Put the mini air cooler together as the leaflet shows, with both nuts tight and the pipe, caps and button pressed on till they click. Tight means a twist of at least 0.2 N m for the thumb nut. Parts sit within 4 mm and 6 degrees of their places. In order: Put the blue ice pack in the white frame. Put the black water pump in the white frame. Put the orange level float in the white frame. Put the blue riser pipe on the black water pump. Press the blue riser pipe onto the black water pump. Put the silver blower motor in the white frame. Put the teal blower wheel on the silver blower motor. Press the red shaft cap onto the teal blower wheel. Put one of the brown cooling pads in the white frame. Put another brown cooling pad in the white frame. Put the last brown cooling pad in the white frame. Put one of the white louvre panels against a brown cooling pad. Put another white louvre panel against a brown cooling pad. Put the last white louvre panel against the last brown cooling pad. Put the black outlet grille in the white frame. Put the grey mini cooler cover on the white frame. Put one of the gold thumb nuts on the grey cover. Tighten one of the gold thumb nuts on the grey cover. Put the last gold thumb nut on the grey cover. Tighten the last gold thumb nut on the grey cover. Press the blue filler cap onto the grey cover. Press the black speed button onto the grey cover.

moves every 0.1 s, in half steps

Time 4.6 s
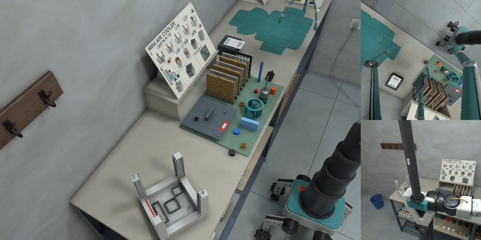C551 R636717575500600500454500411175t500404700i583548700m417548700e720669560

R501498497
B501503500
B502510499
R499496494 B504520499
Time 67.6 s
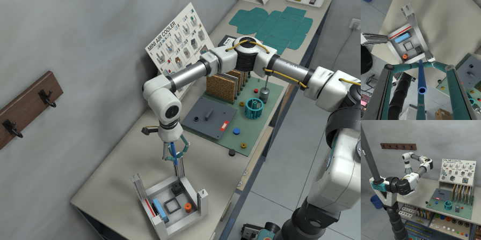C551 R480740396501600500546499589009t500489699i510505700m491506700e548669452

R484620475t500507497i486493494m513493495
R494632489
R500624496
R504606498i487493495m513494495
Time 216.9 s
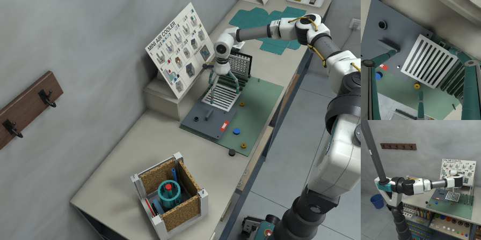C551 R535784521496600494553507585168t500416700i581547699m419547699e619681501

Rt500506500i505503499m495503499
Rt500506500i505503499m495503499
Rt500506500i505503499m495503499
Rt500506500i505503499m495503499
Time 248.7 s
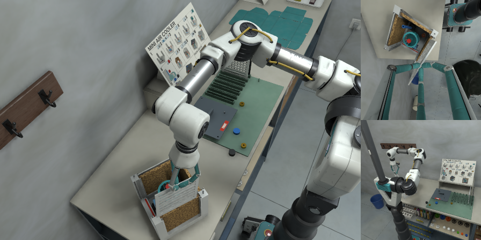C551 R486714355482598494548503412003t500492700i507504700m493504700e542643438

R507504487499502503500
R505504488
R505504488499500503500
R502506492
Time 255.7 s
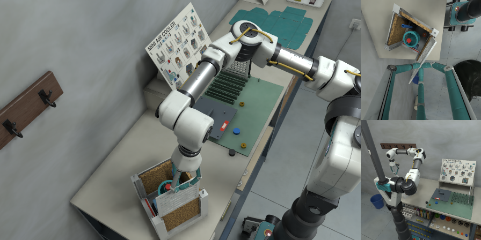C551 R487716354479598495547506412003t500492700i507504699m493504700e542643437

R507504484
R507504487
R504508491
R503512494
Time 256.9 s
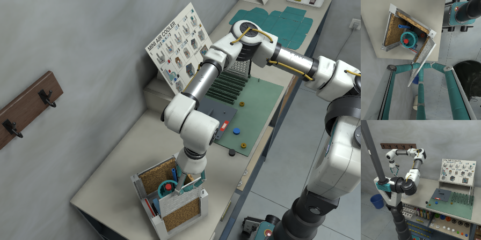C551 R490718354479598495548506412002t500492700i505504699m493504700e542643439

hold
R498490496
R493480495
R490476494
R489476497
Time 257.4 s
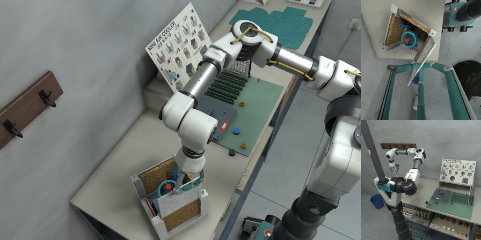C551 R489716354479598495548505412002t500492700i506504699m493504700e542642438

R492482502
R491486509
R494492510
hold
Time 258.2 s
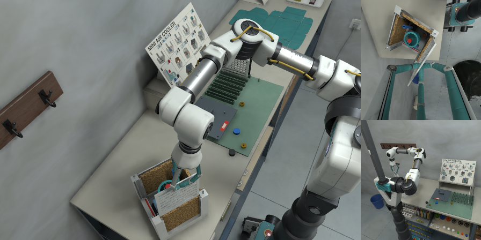C551 R487713355479598495548505412002t500492700i506504699m493504700e543642438

R502500499
R502502499499500503500
R502504499497500504500
R502504499496502505500
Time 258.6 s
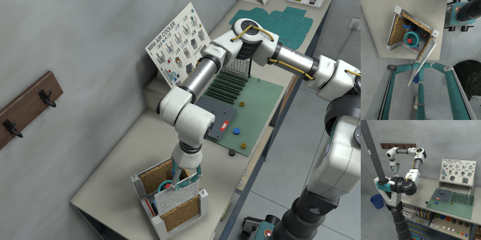C551 R487714356478597494548505412002t500492700i506504699m493504700e543642439

R502504499496502505500
R502506499
R502504499497500504500
R502504499
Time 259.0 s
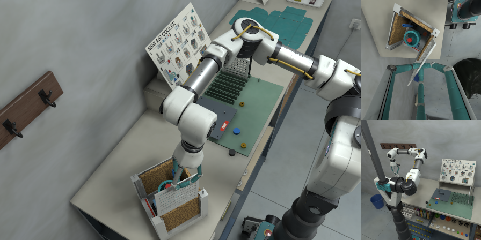C551 R487715356476597492547505412002t500492700i506504699m493504700e543643441

R501502497499500503500
hold
hold
hold
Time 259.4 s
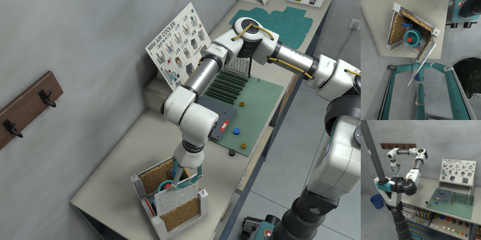C551 R487715356475596492547505412002t500492700i506504699m493504700e544643442

R501498497
hold
hold
R502500495e503494501
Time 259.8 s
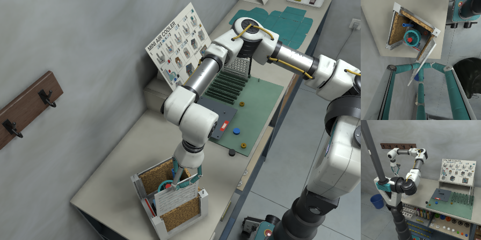C551 R487715356475596492547505412002t500492700i506504699m493504700e544643442

R502500492498500501500e502496499
R505502488
R507502487
R506502490
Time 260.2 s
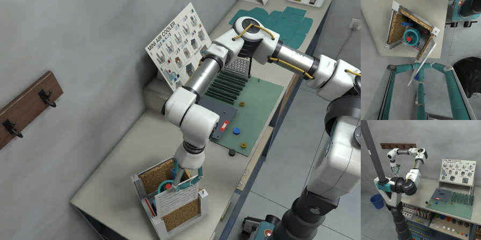C551 R487716355475596491547504412002t500492700i506504699m493504700e544642442

R504504491501500502500
R503506494
R502510495
R504510498
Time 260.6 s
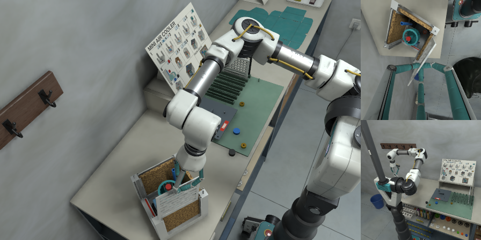C551 R488717354474596491547505412002t500492700i506504699m493504700e544642441

R507508501
R514502504
R516500505
R514498504
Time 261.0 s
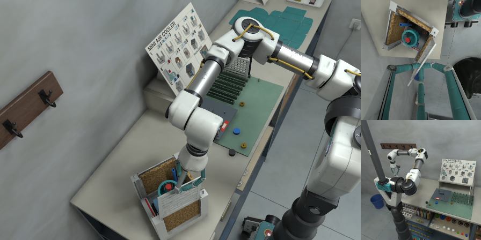C551 R489718355474596491547505412002t500492700i506504699m493504700e544643443

hold
hold
R503498496
hold
hold
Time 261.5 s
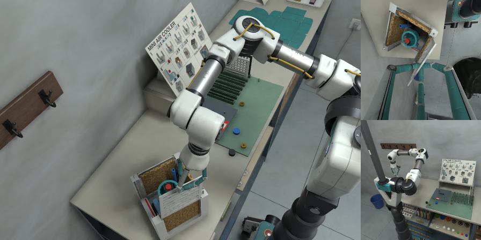C551 R490718356474596491547505412002t500492700i506504699m493504700e544642443

R498504492501500497500
R496508489503500496500
R490512485505500493500
R487512484505500493500
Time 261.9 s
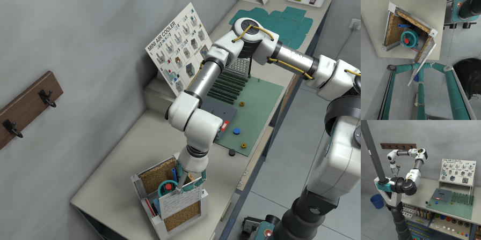C551 R490719355476597493547505412002t500492700i506504699m493504700e543643441

R489508488
hold
hold
hold
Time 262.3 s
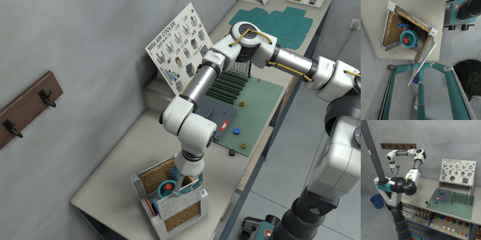C551 R488721354478597494547505412002t500492700i506504699m493504700e542644438

R498518496
R497538495502500499500
R497560495501500497500
R496570493
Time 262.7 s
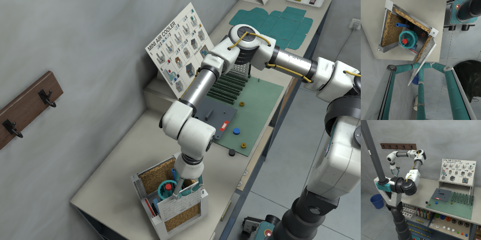C551 R488725354479598494547505412002t500492700i506504699m493504700e541647438

R497586495
R500598496
R500600496
R501596497
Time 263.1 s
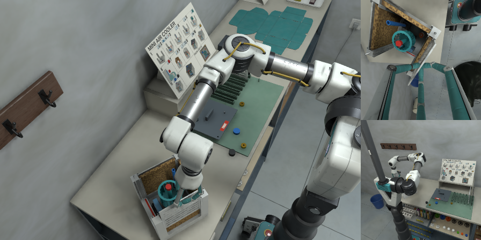C551 R487742353480598494547504412002t500492700i506504699m493504700e538655437

R503578496
R503558496
R501532497
hold
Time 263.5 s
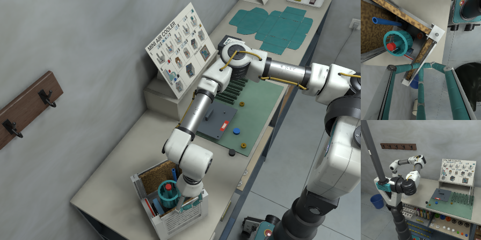C551 R487754353480598494547504412002t500492700i506504699m493504700e537661436

hold
R501500497502500499500t500506498i502500500m499500500
R501498497t500502499i501500500
Rt500499500
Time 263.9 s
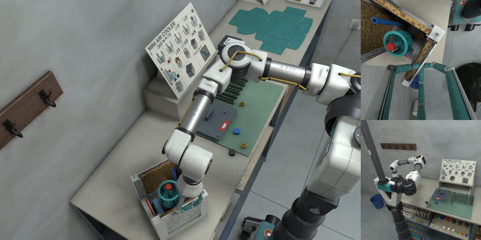C551 R487754353480598495547505412004t500492700i506506699m493506700e537661436

Rt500498500i501499500m499499500
Rt500498500i502500500m498500500
Rt500498500i503501500m497501500
Rt500494500i505502500m495502500
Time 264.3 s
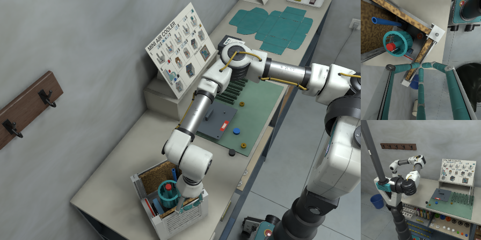C551 R487754353480598495547505412008t500489700i508506699m491506700e537661436

hold
Rt500497499i503501500
hold
Ri502500500
R503486501500498500500t500495500i506503500m494503499
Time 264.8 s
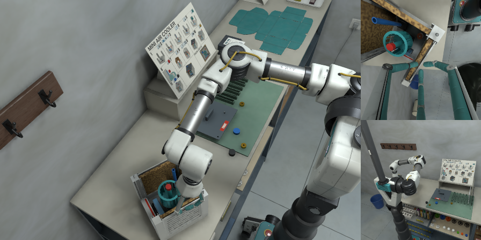C551 R487754353480598495547505412017t500484699i512507699m487508700e537661436

R504468507t500493500i507504500m493504499
R510460522502494499500t500494500m494503500
R516466541502488499500
R524482569504480500500
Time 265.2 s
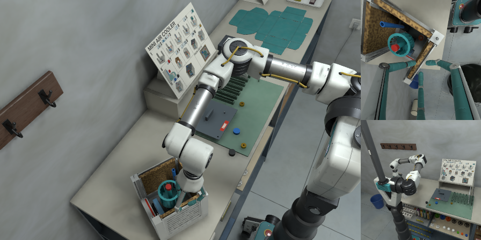C551 R489749357480598494550505414032t500477699i519511699m480511699e539658440

R532492592506474499500
R540498615508468498500
R546500632508464498500
R550502644510460497500e582496619
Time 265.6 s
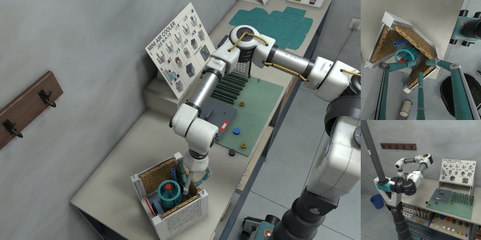C551 R495748375482598495564508424033t500477699i520511699m480511699e547658457

R551502650510458497500
R553502649510458497500
R552502647510458497500
R552502647510458497500
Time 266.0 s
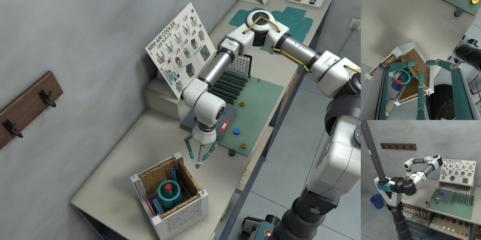C551 R504749401484599495581511443033t500477699i520511699m480511699e564658476

R551502646510458497500e616506587
R552502647507458496500
R552500647507458496500
R550500648507458496500
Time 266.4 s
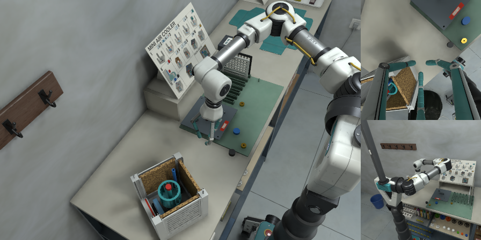C551 R512749424486599496592511462033t500477699i520511699m480511699e585660491

R550500648510458497500
R550502648510458497500e618514540
R552502647508456498500e619512533
R552500647507456496500
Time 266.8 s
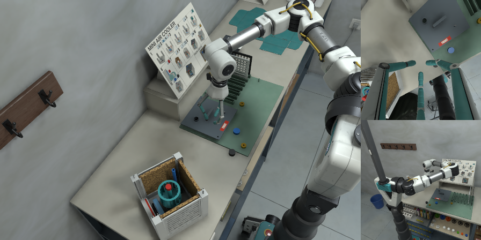C551 R521750451489599497599511487033t500477699i520511699m480511699e606662498

R550500648507456496500
R550500648507458496500
R550502648507458496500
R552500647505458497500e575510504
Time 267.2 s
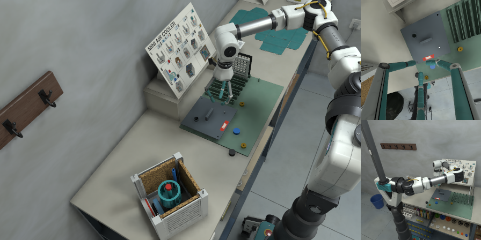C551 R531750480492600497598509516033t500477699i520511699m480511699e623665501

R552500647505456497500
R550500648505456497500
R550500648505456497500
R550500648505458497500
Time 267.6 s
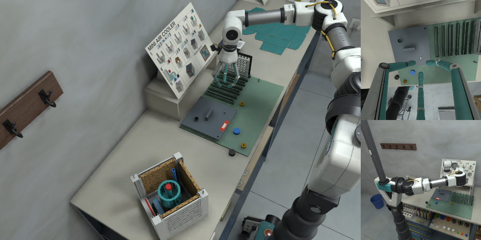C551 R539751506494600497591507541033t500477699i520511699m480511699e632667501

R552500647505458497500
R552500647505456497500
R552500647507456496500e489502501
R550500648505456497500
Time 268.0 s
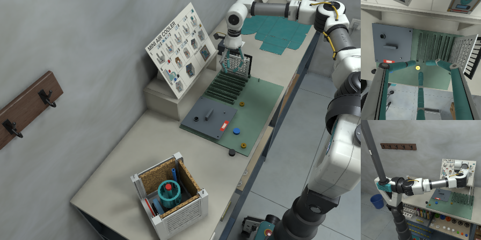C551 R548751532496600498578504563033t500477699i520511699m480511699e634669501

R551500646505458497500
R548500636504460495500
R543498620504464495500
R535504597505470497500
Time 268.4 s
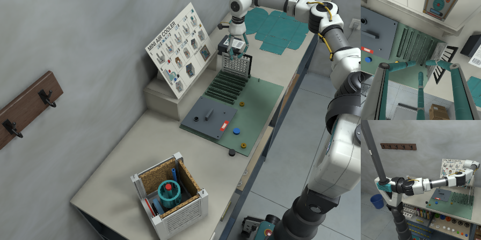C551 R557752557499600498561502579033t500477699i520511699m480511699e627670501

R527510574504476498500
R518522549504484498500
R510530526
R506530511
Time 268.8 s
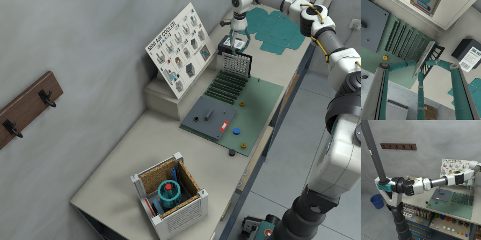C551 R561756568500600499552501586033t500477699i520511699m480511699e620672501

R503518501503498501500
hold
hold
hold
